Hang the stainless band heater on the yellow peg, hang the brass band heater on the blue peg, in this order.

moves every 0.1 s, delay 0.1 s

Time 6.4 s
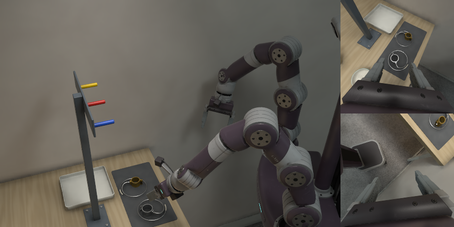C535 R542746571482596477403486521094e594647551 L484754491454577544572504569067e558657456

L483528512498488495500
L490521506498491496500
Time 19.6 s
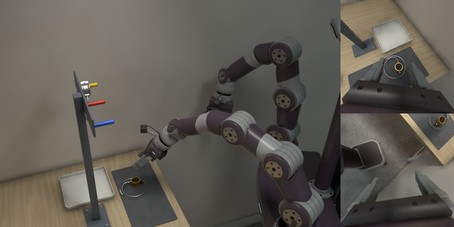C535 R542746571482596477403487521094e594647551 L463760532435576506518508598067e549684490

L499518499507493495500
L500512499505495497500
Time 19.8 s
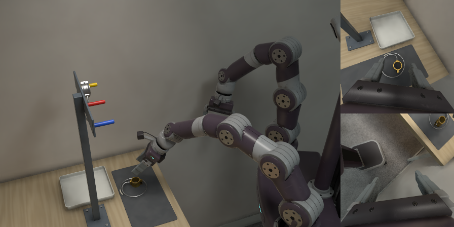C535 R541746571482596477403487521094e594647551 L463764532438578506513502599067e547687490

L500505499
hold
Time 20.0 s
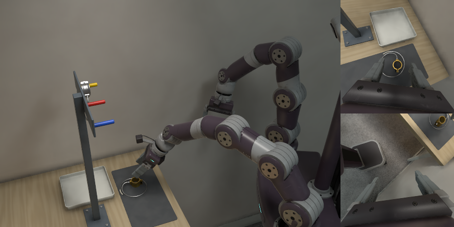C535 R542746571482596477403487521094e594647551 L463766532439579506511500599067e546687490

hold
hold
L497507502
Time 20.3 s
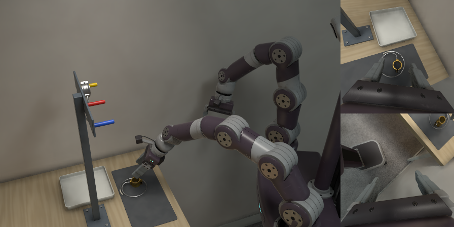C535 R542746571482596477403487521094e594647551 L463766532439579507511500599067e546688490

L492516505
L490525505
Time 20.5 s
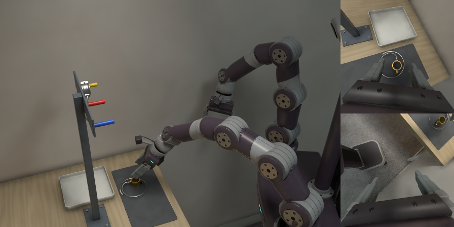C535 R542746571482596477403487521094e594647551 L462768533439579506511500599067e545689491

L492528504
L495526502
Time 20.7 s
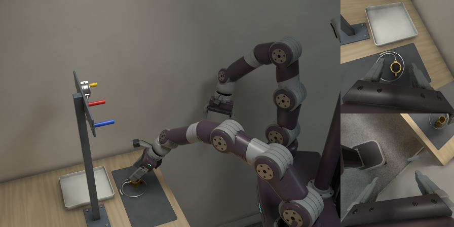C535 R541746571482596477403487521094e594647551 L459775535439579506511500599067e542696493

L498520501
L500514500
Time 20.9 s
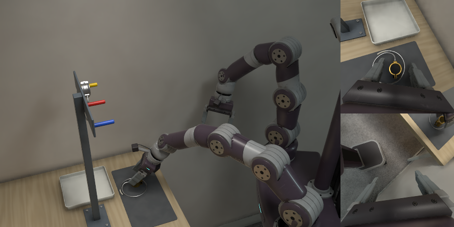C535 R542746571482596477403487521094e594647551 L458780535439579506511500599067e541700494

L501509499500501500500
L501504499
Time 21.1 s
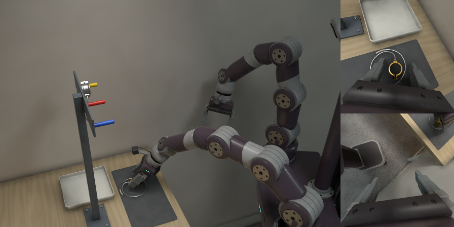C535 R542746571482596477403487521094e594647551 L458782535439579506511500599067e541701494

hold
hold
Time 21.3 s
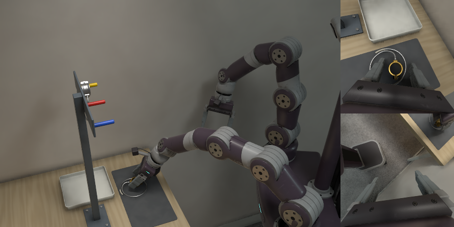C535 R542746571482596477403487521094e594647551 L458782535439579507512501599067e540702494

L500499499501500500460
L500499499500500500460
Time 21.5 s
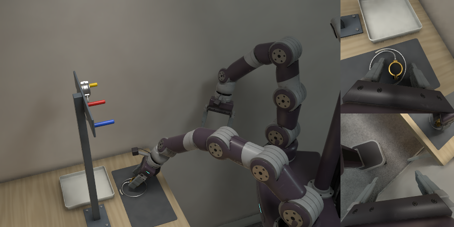C535 R542746571482596477403487521094e594647551 L458782535439579507512500599067e540701494

L501499499500500500460
L501499500500500500464
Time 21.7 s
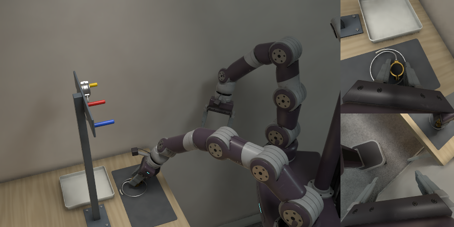C535 R542746571482596477403487521094e594647551 L458782535439579507512501599036e540702494

hold
hold
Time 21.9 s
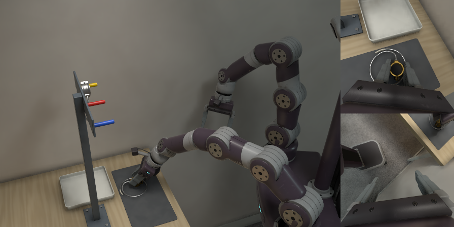C535 R542746571482596477403487521094e594647551 L458783535439579507512500599035e540702494

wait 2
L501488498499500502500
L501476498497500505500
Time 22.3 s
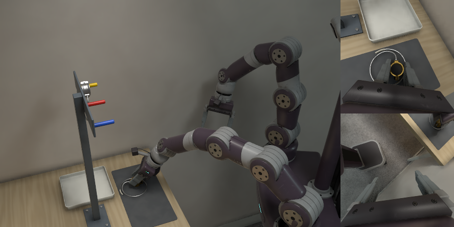C535 R542746571482596477403487521094e594647551 L458782535439579507512501599035e540702494

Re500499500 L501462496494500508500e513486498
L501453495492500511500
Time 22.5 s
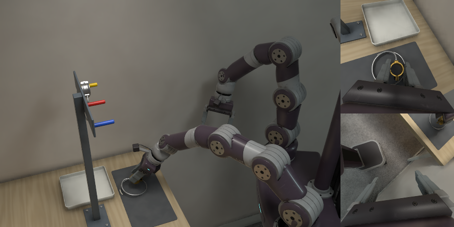C535 R542746571482596477403487521094e594647551 L458777535436576505512504599036e542699494

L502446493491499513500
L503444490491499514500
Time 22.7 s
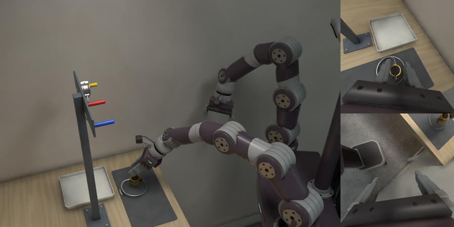C535 R542746571482596477403487521094e594647551 L458766534429571500511511599029e545696493

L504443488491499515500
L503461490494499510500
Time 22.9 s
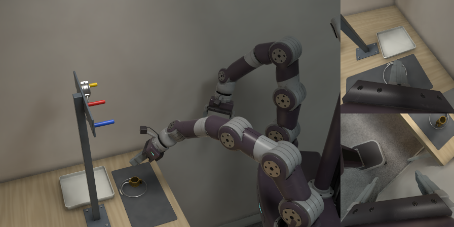C535 R542746571482596477403487521094e594647551 L459755532423563496509518598000e549690492

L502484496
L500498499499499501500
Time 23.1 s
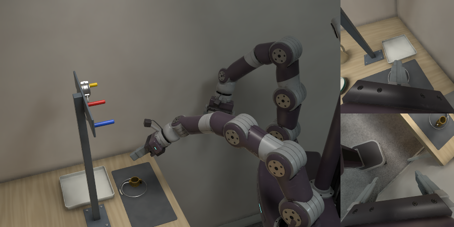C535 R542746571482596477403487521094e594647551 L459748530419558493507522597000e553686491

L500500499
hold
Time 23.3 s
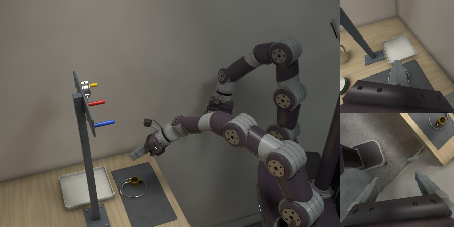C535 R541746571482596477403487521094e594647551 L459748530419558492507522597000e553687491

hold
L503508501502500496540
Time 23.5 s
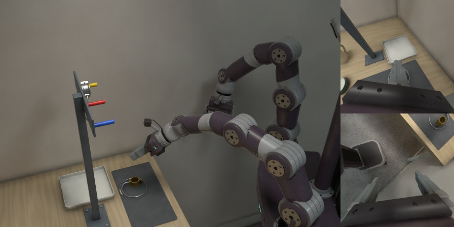C535 R542746571482596477403487521094e594647551 L459748530419558492507522597000e553687491

L505518504505501491540
L506526506507501488540
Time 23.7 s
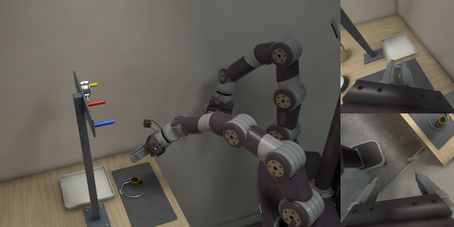C535 R542746571482596477403487521094e594647551 L460751531421561493508520598034e552687492

L506529507508501486522
L505528507509500487500
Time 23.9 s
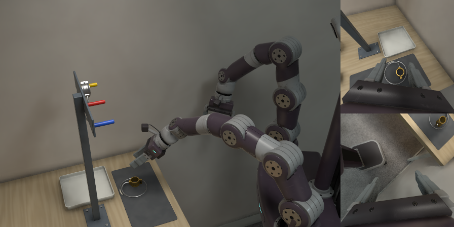C535 R542746571482596477403487521094e594647551 L461756532427568497510514599062e551688492

L503525505509500489500
L501519502508500492500
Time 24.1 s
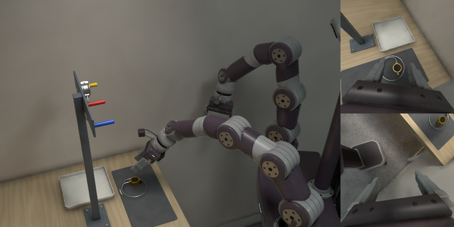C535 R542746571482596477403487521094e594647551 L461764534435576503511505599062e547690492

L500513500505500495500
L500506499503500497500
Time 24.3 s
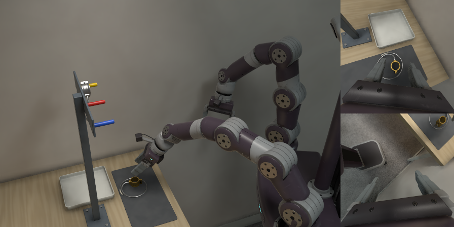C535 R542746571482596477403487521094e594647551 L461766534437578506511501599062e546691492

hold
hold
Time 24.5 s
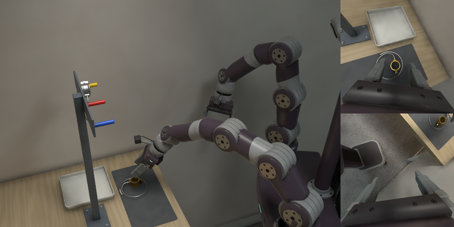C535 R542746571482596477403487521094e594647551 L461767535439579507511500599062e545691492

hold
L498506500
L494515501
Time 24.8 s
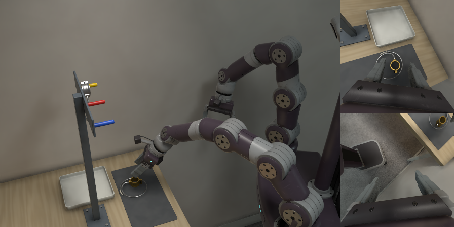C535 R542746571482596477403487521094e594647551 L461767535439579507511499599062e545691492

L493523501499500500500
L494525501
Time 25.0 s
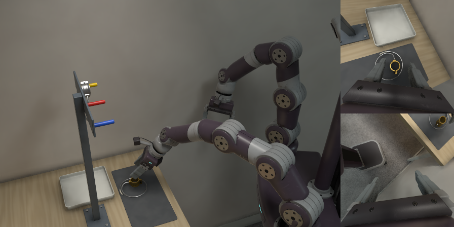C535 R542746571482596477403487521094e594647551 L460771535439579507511500599062e544694492

L497522500
L499518499
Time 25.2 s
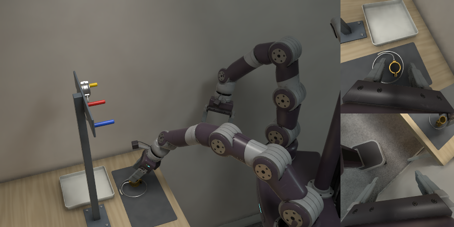C535 R541746571482596477403487521094e594647551 L458776535439579506511501599062e542698494

L500512499
L500508499500501501500
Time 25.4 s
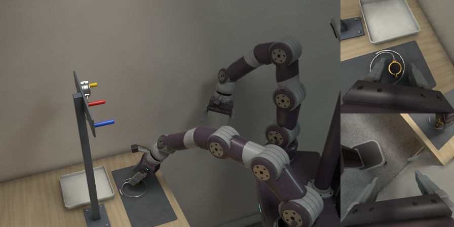C535 R542746571482596477403487521094e594647551 L458780535439579506511500599062e541701494

L500504499
hold
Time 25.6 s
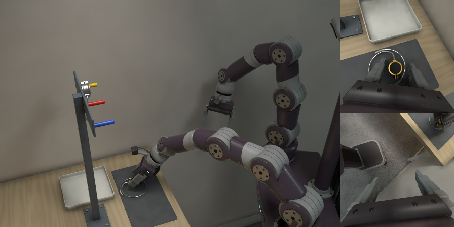C535 R542746571482596477403487521094e594647551 L458783535439579506511501599062e541703494

hold
L501498499500500500460
